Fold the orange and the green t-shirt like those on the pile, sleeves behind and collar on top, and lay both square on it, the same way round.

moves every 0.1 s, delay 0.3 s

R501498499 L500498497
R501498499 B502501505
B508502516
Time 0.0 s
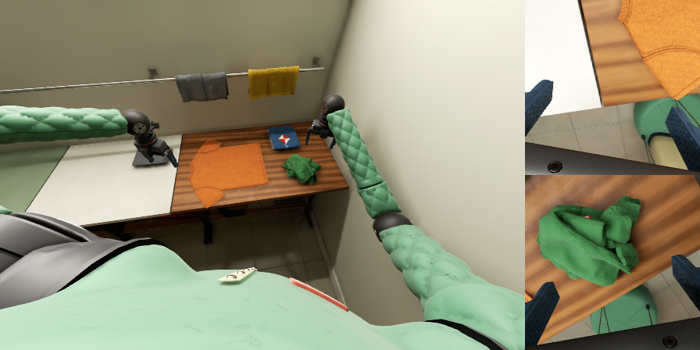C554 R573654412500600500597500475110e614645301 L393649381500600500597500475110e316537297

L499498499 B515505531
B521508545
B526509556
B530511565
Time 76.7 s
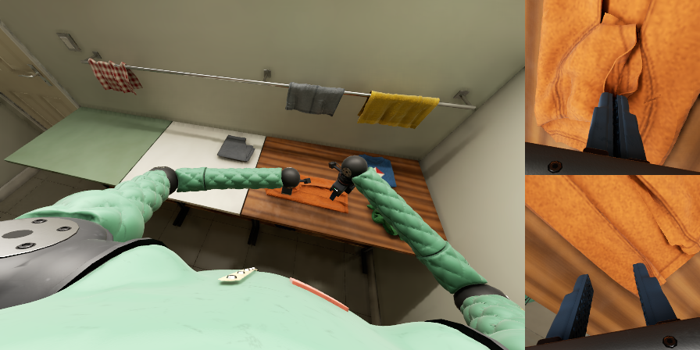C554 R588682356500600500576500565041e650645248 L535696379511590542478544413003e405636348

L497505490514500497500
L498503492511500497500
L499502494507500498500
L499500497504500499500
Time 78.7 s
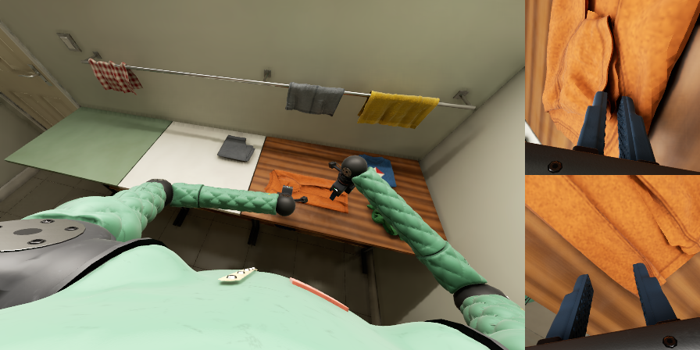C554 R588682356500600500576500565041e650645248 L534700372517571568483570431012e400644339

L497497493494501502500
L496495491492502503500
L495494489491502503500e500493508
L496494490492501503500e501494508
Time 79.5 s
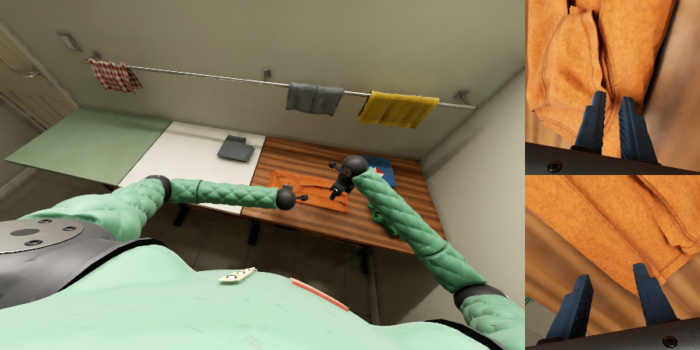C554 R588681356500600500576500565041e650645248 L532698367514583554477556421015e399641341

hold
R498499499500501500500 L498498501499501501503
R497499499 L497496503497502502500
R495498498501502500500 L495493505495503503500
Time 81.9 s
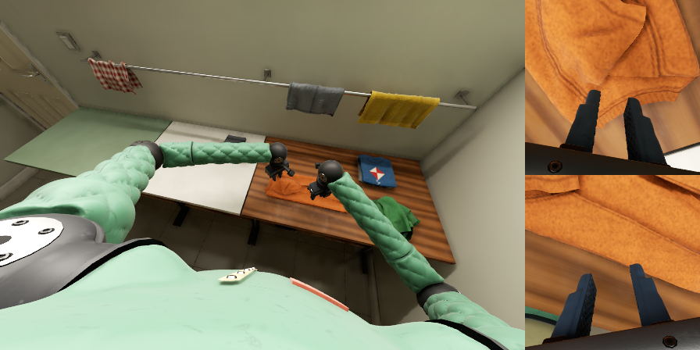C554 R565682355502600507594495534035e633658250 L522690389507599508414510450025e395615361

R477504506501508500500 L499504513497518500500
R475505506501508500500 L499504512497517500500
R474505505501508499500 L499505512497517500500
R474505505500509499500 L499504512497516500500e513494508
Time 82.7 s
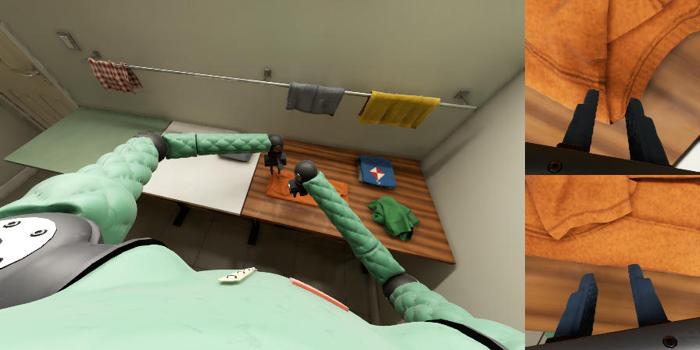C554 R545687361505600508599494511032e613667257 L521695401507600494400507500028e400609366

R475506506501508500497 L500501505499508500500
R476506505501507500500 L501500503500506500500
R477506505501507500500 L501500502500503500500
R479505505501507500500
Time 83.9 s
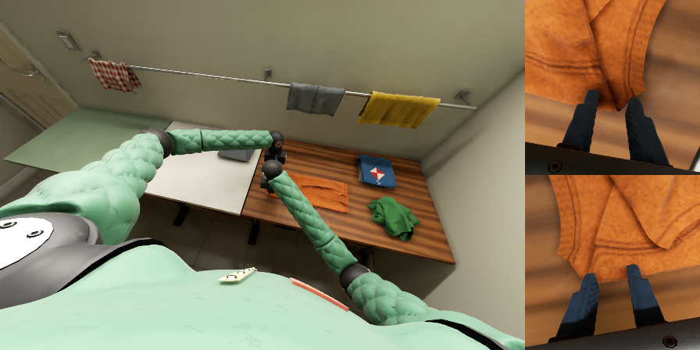C554 R516696369509599508598493479029e583674265 L521698406505599488403507524028e406607368

R497500500
hold
L500498498500501500500
hold
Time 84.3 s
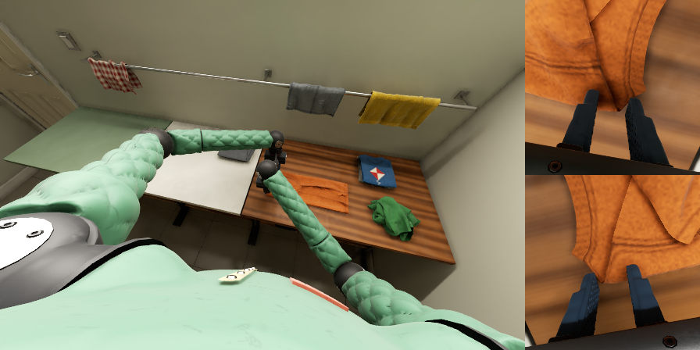C554 R512697370510599508597493475029e578674266 L521698406505599488403507524028e406608368

hold
hold
hold
L502498499
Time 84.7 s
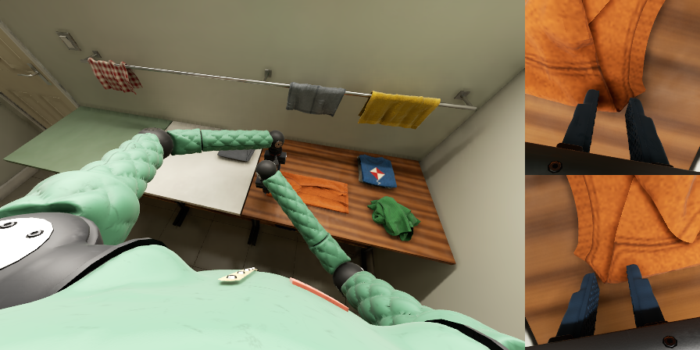C554 R512698370509599509597493475029e578674266 L521698406505599488403507524028e405607368

R502498499 L503498499
hold
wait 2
R501501499 L500501498
R501503499 L501503498500500500503
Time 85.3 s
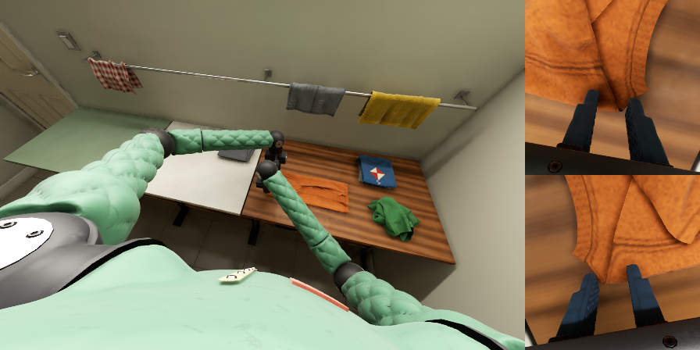C554 R512697370509599509597493475029e578674266 L522697406505599488403507524028e406608368

R502506499 L501506498
R502508499500500500503 L502507498
R502509499 L502508497
R502508499 L501508497
R502506500 L500506498
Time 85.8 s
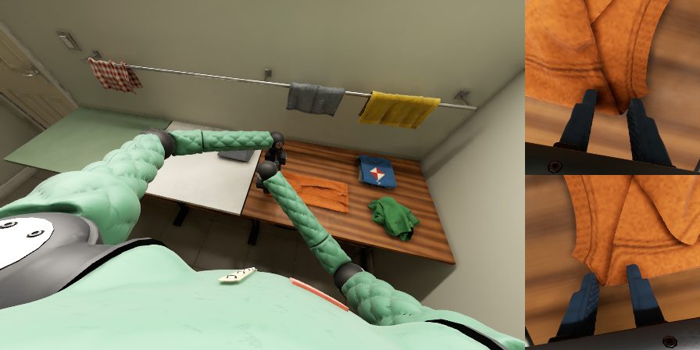C554 R512699370509599509597493475029e579674266 L522699405505599488403508524031e406608368

R501504499 L501504498
R501502499
R501502499500500500495 L500502498500500501495
R502502499 L501502498
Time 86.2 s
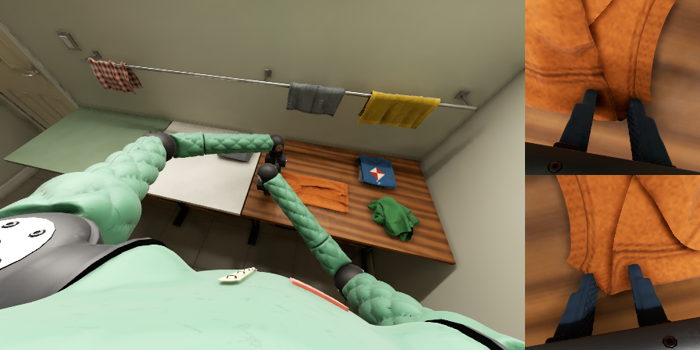C554 R513703371509599509597493475031e579675265 L522703405505599488403508524031e407610367

R504502499500500501490 L503502498500500500490
R504502498 L503502498
R504502498500500500494 L503502498500500500494
R504502498 L504502497
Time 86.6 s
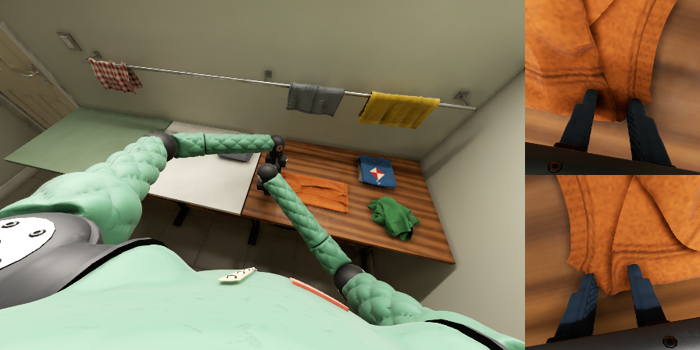C554 R513703371510599509596492475027e579675265 L522703405504599488403507524026e408610368

R504502498500500500494 L503502497500500500494
R505502498 L504502497
R505502498500500501497 L503502497500500501497
R505502498 L504502497
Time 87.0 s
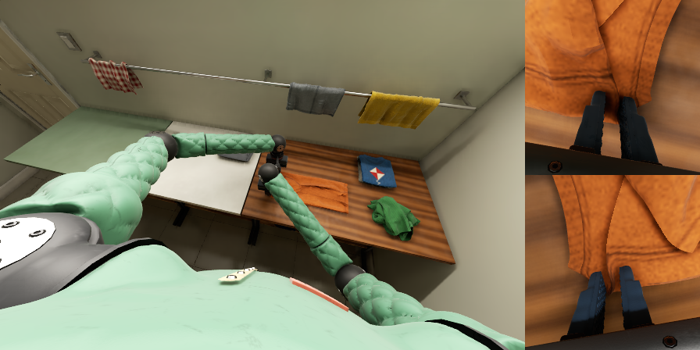C554 R514703371510599508596493475016e580675265 L524703405505599489403507524016e409611368

R504502498500500500500
L502502498499500500500
L502502498
L502502498500500500500
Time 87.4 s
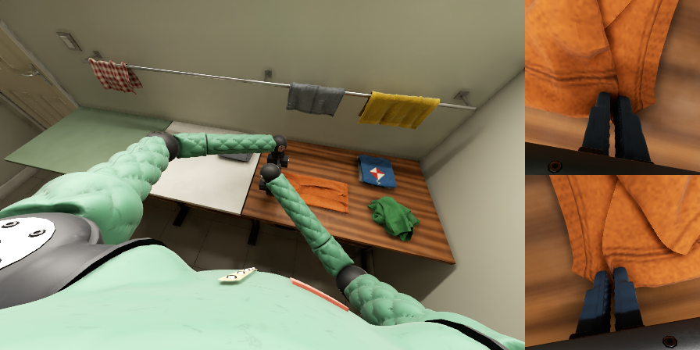C554 R515703371509599508597493475006e581675264 L525703405504599489403507524007e410611368

hold
hold
hold
hold
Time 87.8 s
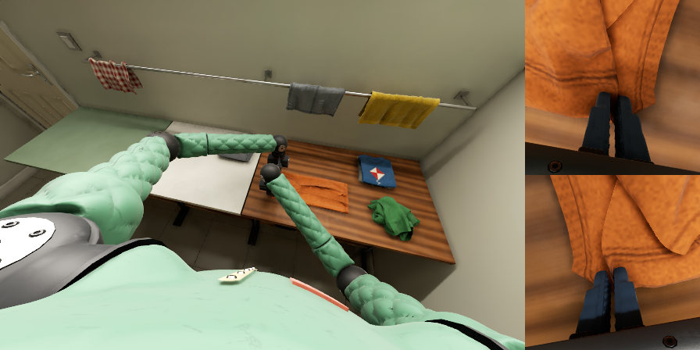C554 R516703371509599508596493475006e581675264 L525703405504599488403507524007e411611368

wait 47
R500501498 L499500498
R499499499500500501500 L498498499500500501500
R497496499 L496496500
R494494500501500501495 L494494500500501501500
R492494500501500501500 L492493500501501502495
R490495501 L491494501
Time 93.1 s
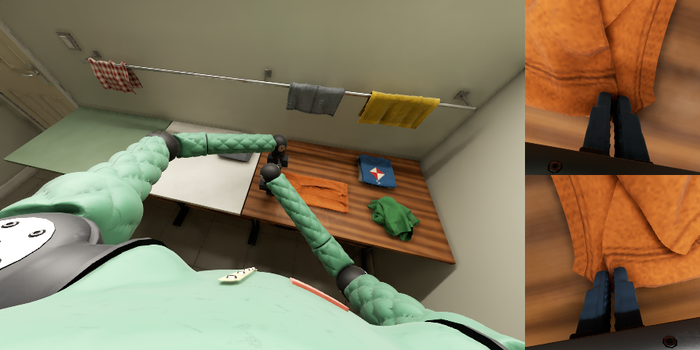C554 R515703370509599508597494475006e580675264 L524703405504599488403506524006e410611368

R488496502500500502500 L488496502
R485496503 L485496503500500501500
R484496503501499501500 L484497503500500502500
R483497503501499501500 L483497504e494494501
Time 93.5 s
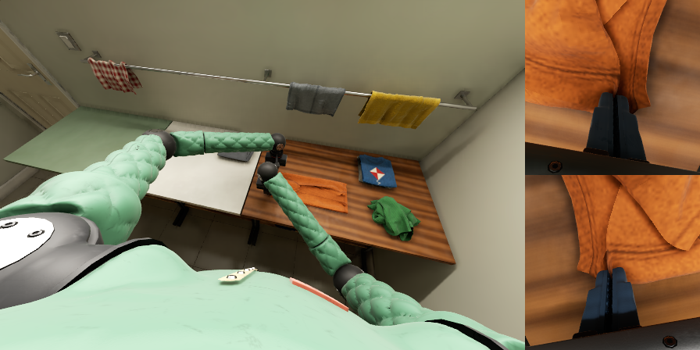C554 R511701371507599509597495475003e578675265 L521701405502599489403505525002e407609368

R483497503500500502500 L482497503501500502500
R482497503500500502500 L482496503
R484497503501500502500 L484498502500500502500
R484497503501500502500e490497510 L484497503500500502500
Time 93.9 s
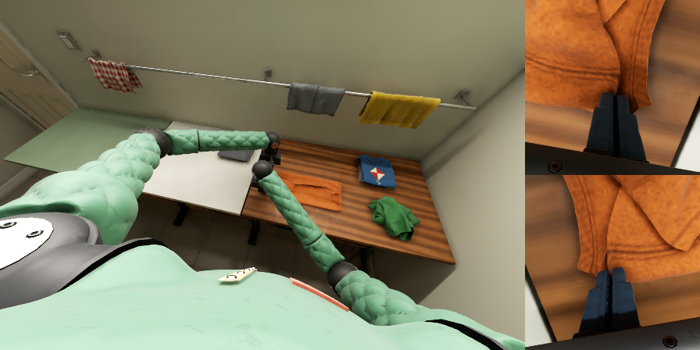C554 R504700373505599509597497475003e573675267 L513700407500599489403503525002e403607367

R486496502501500502500 L486496503501500502500
R489496502501500502500 L489496502501500502500
R492496501501499502500 L493496501500501502500
R495495500500499503500 L495494500500501502500
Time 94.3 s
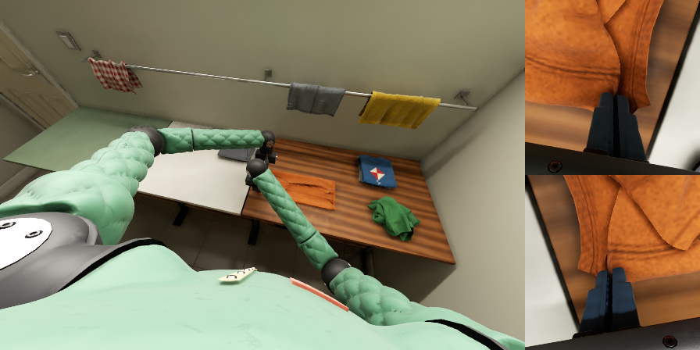C554 R497699375503599510597500475003e568674269 L506699409497599490403500525002e398604367

R499492499500500503500 L499491499501500503500
R502488498501500503500 L502488499501500504500
R505484497502499504500 L505484498501500504500
R507481497501499505500 L506481497501500505500
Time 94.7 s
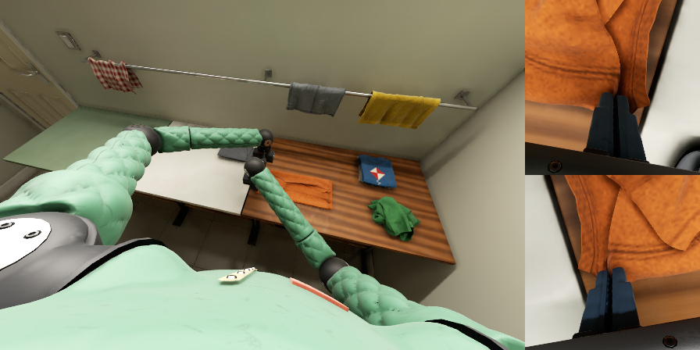C554 R494698375499599511597503476003e566674270 L503698410494599490403497525002e396603366

R508479497501500505500 L508479497502501505500
R509479497501500505500 L510478497502501505500
R510480497501499505500 L510479496501500505500
R510480496501499505500 L510481496501500505500
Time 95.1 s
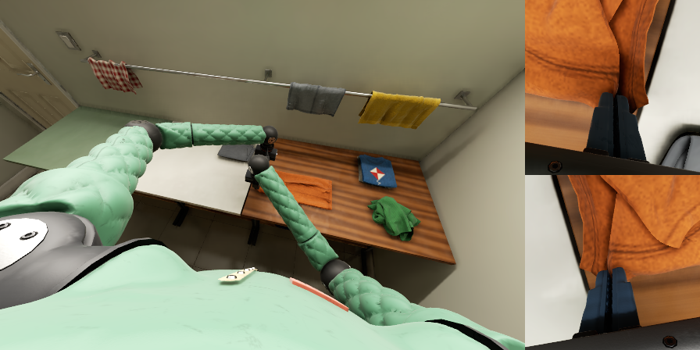C554 R496691375493599512597510477003e568674269 L505691409488599492404490525002e398600369

R513482496502500505500 L513481497501501505500
R515483495502500505500 L516483495501501506500
R519484494501499506500 L520484494501501506500
R524484493501499506500 L523483494502501506500e531494511
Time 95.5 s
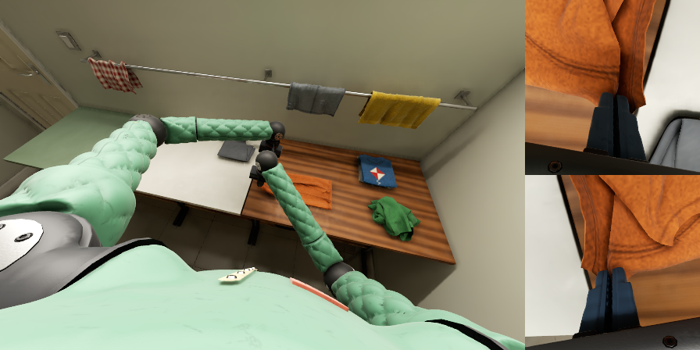C554 R500682374486598514596517477003e570675267 L509683408481598495405483526002e403597372

R526484493501499506500 L525483493502500506500e533493511
R526484493502499506500 L527484492501500506500
R526486493502500505500 L526485493501501506500
R525486492501500505500 L525486493501501505500
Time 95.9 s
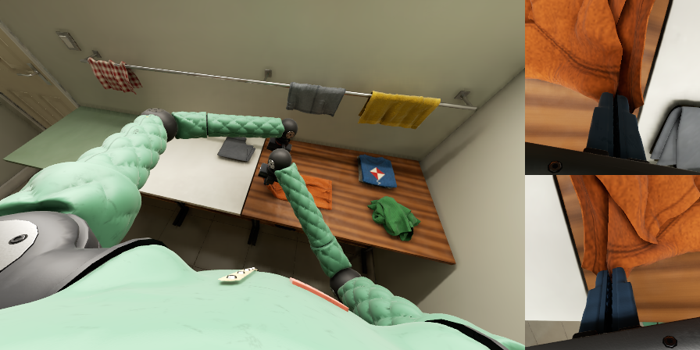C554 R508676371477596516594526479003e575676262 L518676406473596497407474527002e412594376

R523488493501499504500 L523487493501501504500
R519490494501499504500 L520489494501500504500
R514493496 L514492496501500503500
R509495497500500502500 L509495497501500502500
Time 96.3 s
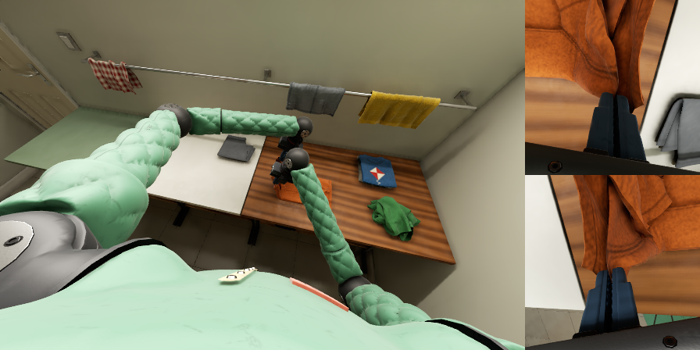C554 R519670369470594518592534480003e581677257 L528670403465594498410467527002e425592379

R504497498 L504497498
hold
hold
hold
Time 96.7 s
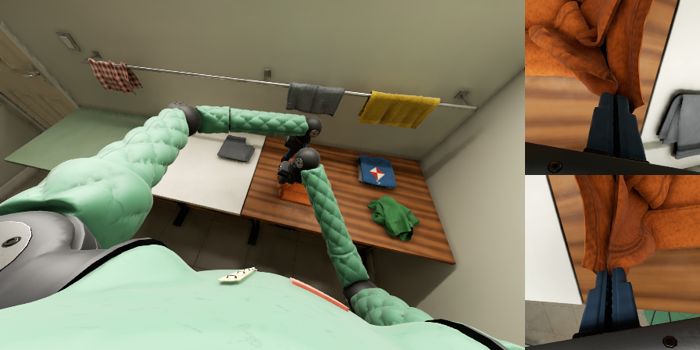C554 R524668367466592519591537481003e584677254 L533668402461592500411463527002e432591380

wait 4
R504498498 L504498498
R510497497501500501500 L509497497501500501500
R517497495501500503500 L516496495501501503500
R522496493501499504500 L522496493501501504500e533490505
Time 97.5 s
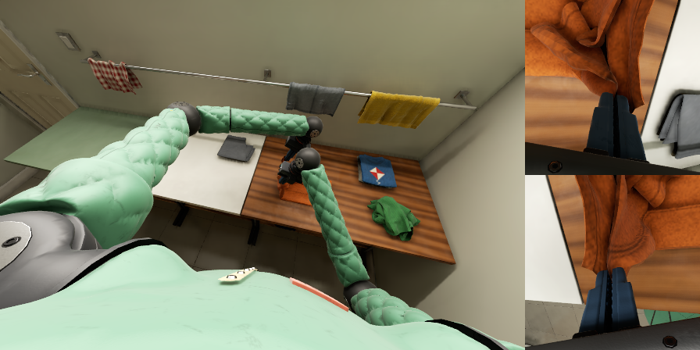C554 R524668367466592519591537481003e584677254 L533668402461592500411463527002e433591380

R527496493501499504500 L527496492501500504500e539483506
R529496492501500504500 L529495493501500504500e544478506
R527497492501500504500 L528496492501501504500e543481503
R527498492501499504500 L527497492501501504500e543488500
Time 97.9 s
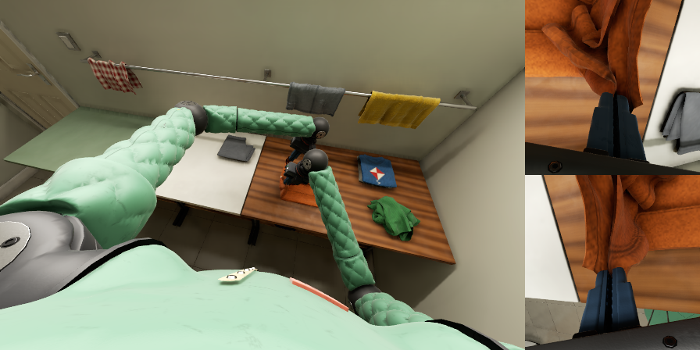C554 R530667366463591519590540482003e588677250 L540667400459591501412460527002e441589381

R524500493501499504500 L523500493501500504500
R522504494501500504500 L522503494501500503500
R520507494501500503500 L521507494501501503500e536500494
R521511494501500503500 L521511493501501504500e541495493
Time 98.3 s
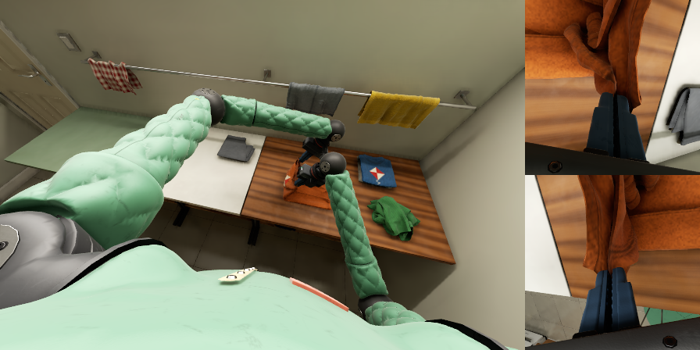C554 R542666363457588520587546483003e594677244 L552666398453588503415454527002e457581383

R521514494501500504500 L521513494501500503500e539501491
R520516494501499503500 L520515494501500503500e535510488
R518517494501499503500 L517516495501501503500e533513487
R516515495501500503500 L516515495501501502500
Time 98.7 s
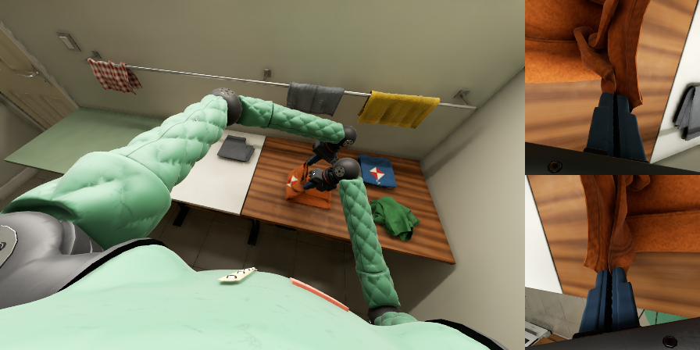C554 R552670360453585522584551484003e599676236 L562670395448585504418449527002e472580381

R514516496 L515515495501500502500
R512516496500500502500 L513516495501500502500
R513518496501500503500 L512518496501501502500
R513519496 L512519496501501502500
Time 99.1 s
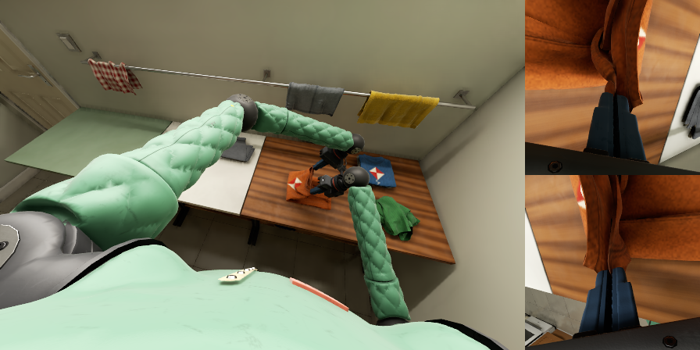C554 R560677358448582522582556485003e601676228 L570677393444583505421445527002e483583376

R512519496501500502500 L512519496501500502500
R511518497500499502500 L510518497501500502500
R508517497500499502500 L508517496501501502500
R506514497 L507514497
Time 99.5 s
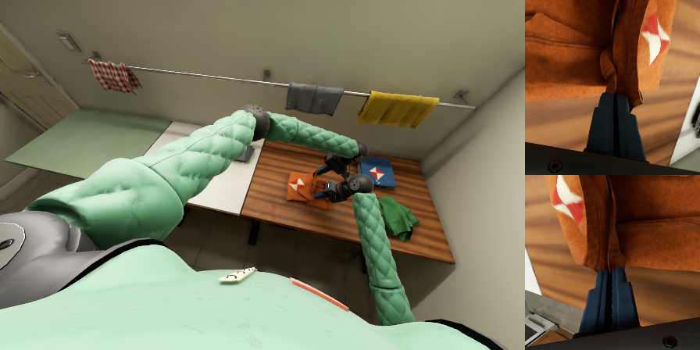C554 R566686357445580523580558486003e603676222 L576686391441581506423442526002e493589371

R504510498501500501500 L505509498
R503505499 L502505498
R501502499 L500502499500500501500
hold
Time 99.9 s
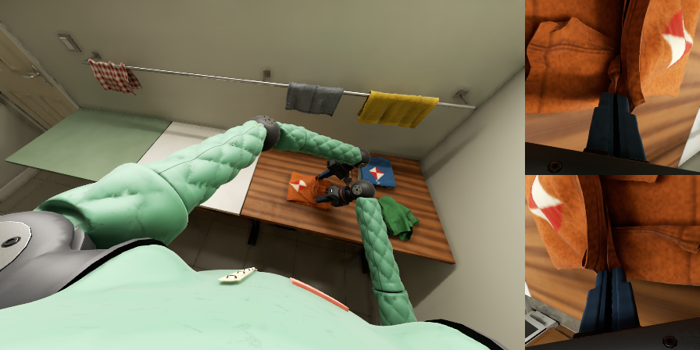C554 R570694356443579523578561487003e604675219 L580694391439579507425439526002e501595365

R499499499
hold
hold
hold
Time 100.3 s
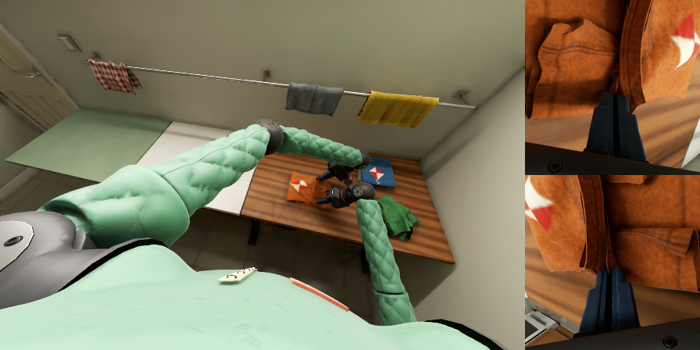C554 R571695356442578523578561487003e604675218 L581696390438578507425439526002e503596363

R498498500 L498497499
R497498500 L497497499
hold
hold
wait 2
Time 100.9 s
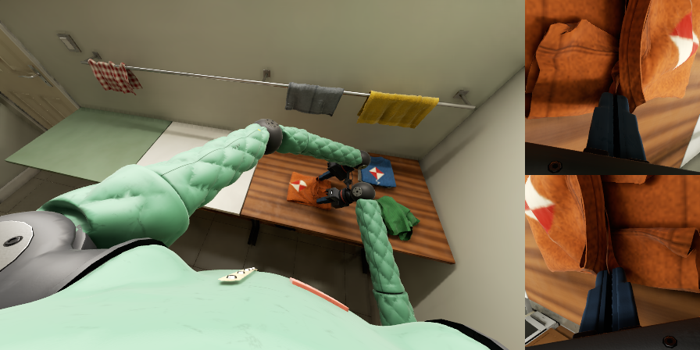C554 R571695356442578523578561487003e604675218 L580695390438578507425439526002e502596364

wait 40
R501499498500500501500 L501499499
R504500497 L504500499501500501500
R507501495500500502500 L507501498501500502500
R510502494501500503500 L510502497501501503500
R511502494501500503500 L511502497501501503500
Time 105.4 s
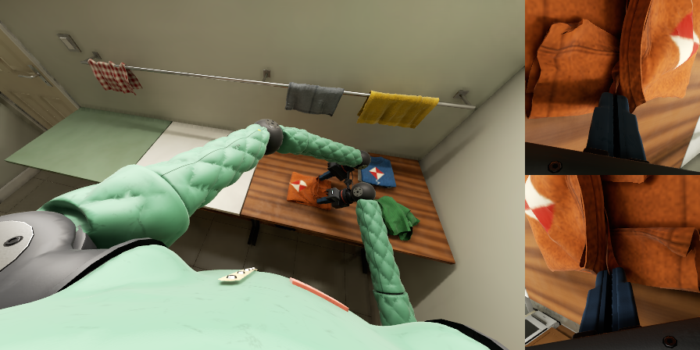C554 R572695355442578523577562487003e604675218 L581695390438578507425439526002e503596363

R510502494501500503500 L511501497501501503500
R507501496 L507500499501500502500
R504501497500499501500 L505500499501500501500
R501500498500499501500
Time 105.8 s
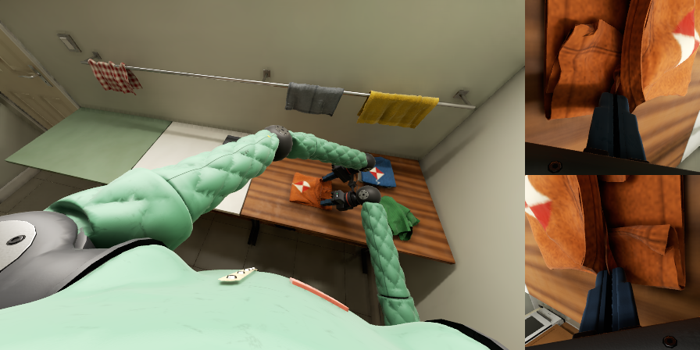C554 R576697353439575524575565488003e605674215 L586697390435575508428435526002e510598358

hold
hold
hold
R500498499500500498510 L499498498500500498510e508500496
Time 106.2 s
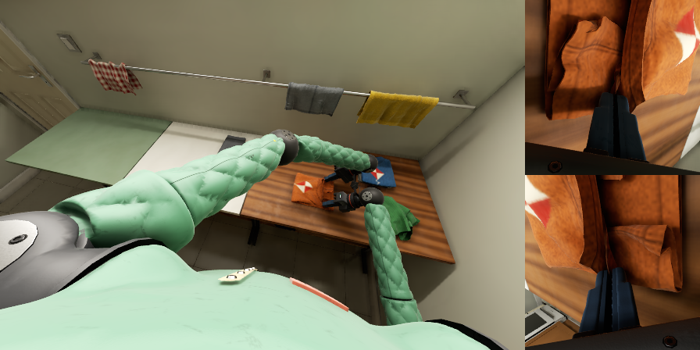C554 R578698352437574524574567488003e606674214 L588698390433574509429434525002e515599354

R500498499499500496500 L500498498499500496511
R500498499498501494500 L500498499498500494500
R500499499498501492513 L500499499498499492516
R501498500498501491500 L500498499498499491500
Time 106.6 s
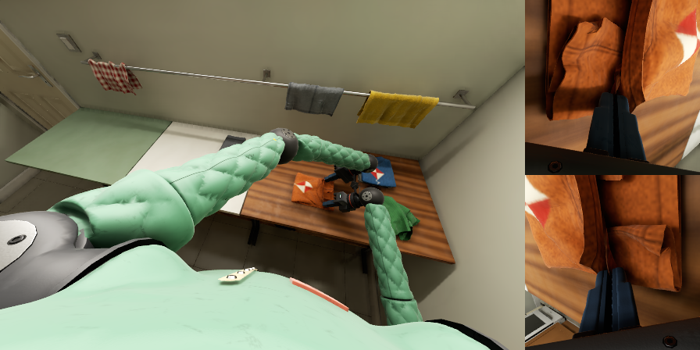C554 R578697352439575524575565488003e606674214 L588697389435575509428435525002e514598355

R502498500498501491500 L501498497498499491500
R504499499498501491500e504499509 L502499497498499491500
R505499498498501491500 L503500496498499491500
R505500499498501492500 L504500496498499492500
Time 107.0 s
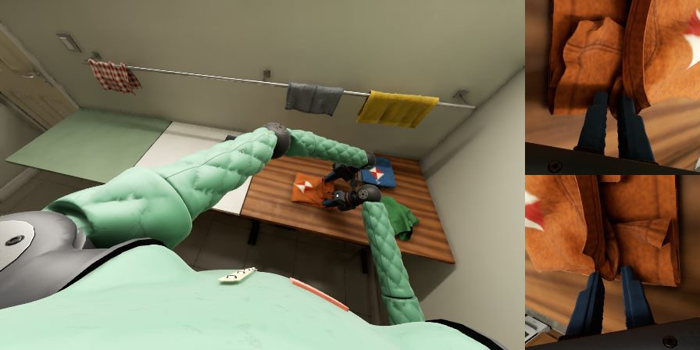C554 R579697352448582522582556485018e608673215 L589697389444583506421445527018e509597360

R507500500498501492500 L506500495498499492500
R509501500498501491500 L506501496498499491500
R510501499498501491500 L507501496497499491500
R510501499498501491500 L508500495497499491500
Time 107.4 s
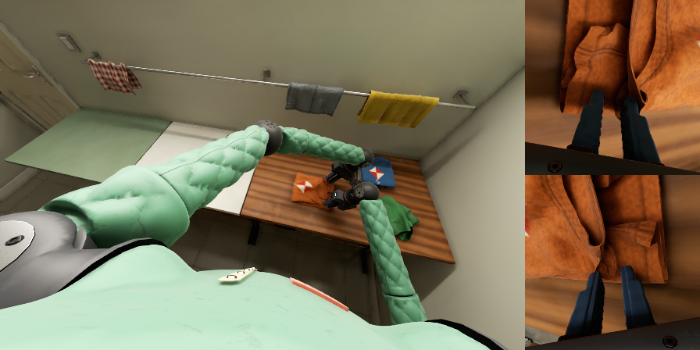C554 R582698352459589520588544482018e611672217 L591698388455589502414456527018e502597363

R510500499498500492500 L508500494498499492500
R509500498498500492500 L507500496499499492500
R508499498498501492500 L508498497499499492500
R508496497498501493500 L508496497498499493500e501502498
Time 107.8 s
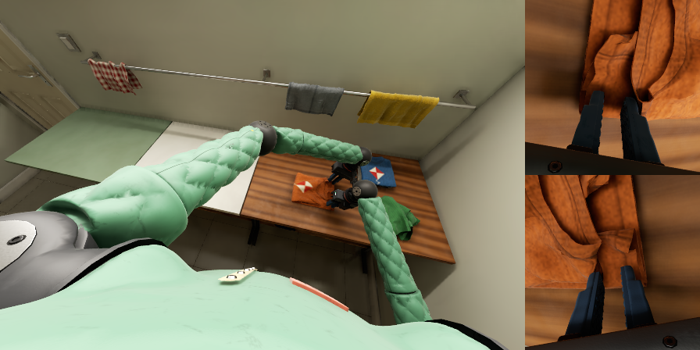C554 R586699352471594518593532480018e614671219 L595699386467594498409468527018e498599365

R508494496499501493504 L507495497498499493504e500501499
R507493496499501492500 L508492498498499492500
R506491495498501492503 L508490498498499492506
R505491496498500494500 L506491498499500494500
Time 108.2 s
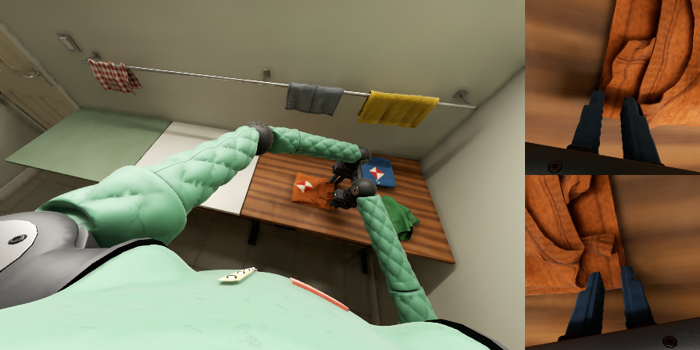C554 R590698351482597515595521478018e618669220 L599699385477597495406479526018e495600366

R504493497499500496500 L503493499499500496500
R502496498 L502495499
hold
L499498499
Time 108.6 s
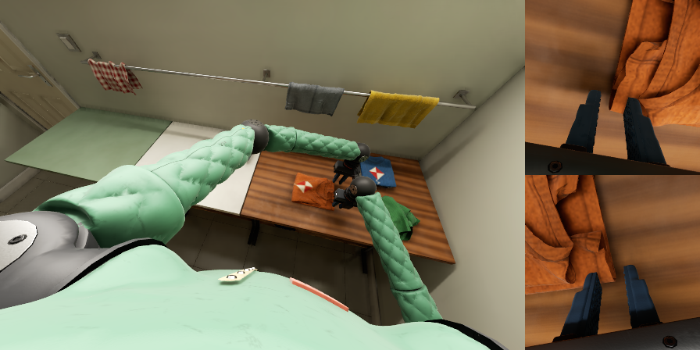C554 R593696350492599513597511477024e621668221 L602696384486599493404489526024e491600368

hold
R498498500500500500506 L498498500500500500505
R497497500 L497497500
R495496501500500499514 L495496500500500499516
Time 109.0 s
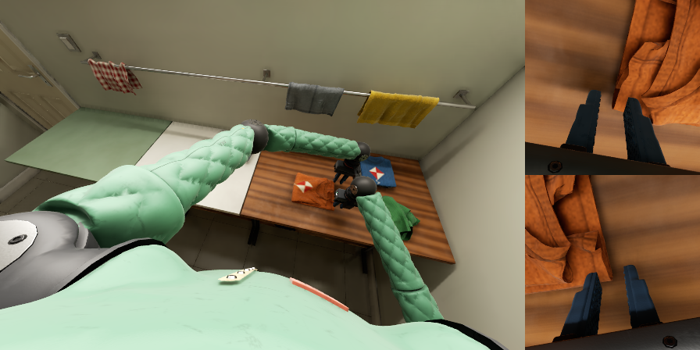C554 R594695349493599513597510477024e621667221 L603695384487599492404490526024e491600368

R493495502500500498500 L492494501500500498500
R491494504499500498510 L489494502500499498510
R490494504499500498500 L489494502500500498500
R489496503500501498506 L489496502500500498506
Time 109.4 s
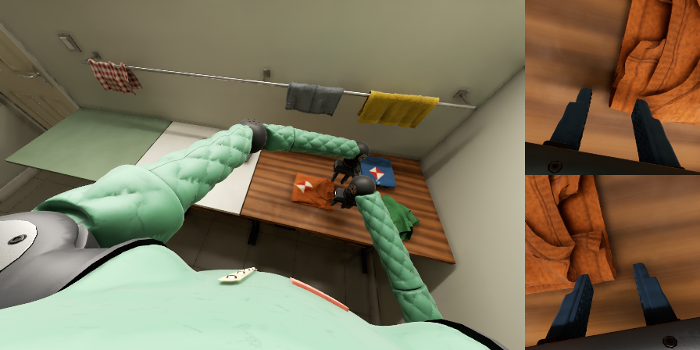C554 R592695350493599513597510477040e621668222 L601694385488599492404491526040e489599368

R488498503 L489498502
R488499503500500500505 L488500502499500500506
R487501503 L487501502
R487502503500500499503 L488501501500500499500
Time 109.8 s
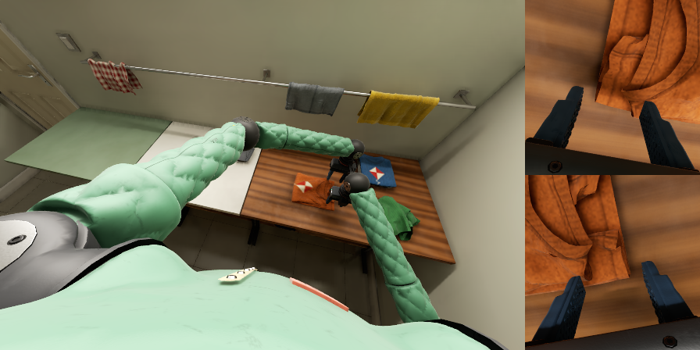C554 R589693352496599512597507476056e620668225 L597693386491599492404493525056e483599371

R489501503 L490501501
R492500502 L491500501
hold
L499499499500500500503
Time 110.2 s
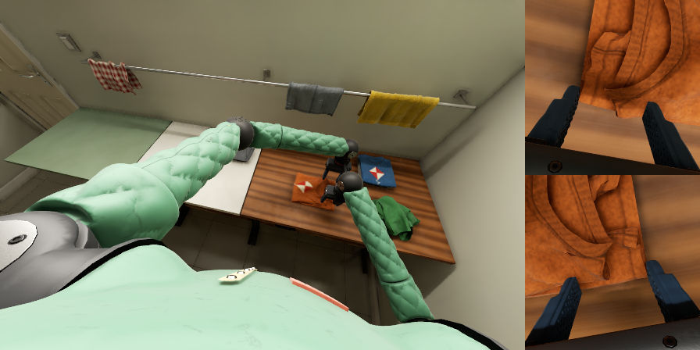C554 R584694353497599512597506476064e617670228 L593694387492599492403494526062e478600372

hold
L499498499
hold
L498498500
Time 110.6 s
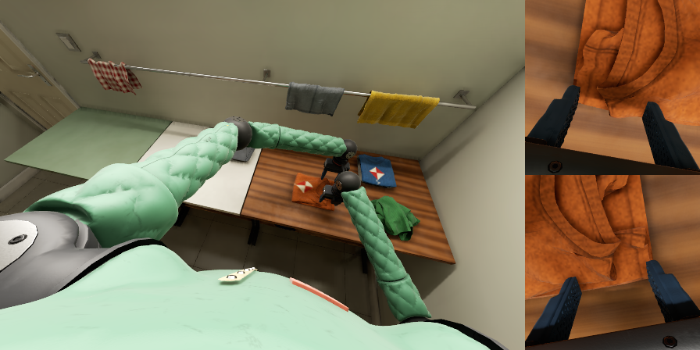C554 R583694354497599512597506476064e616670229 L591694387492599491403494525064e477600373

Le506500498
hold
hold
hold
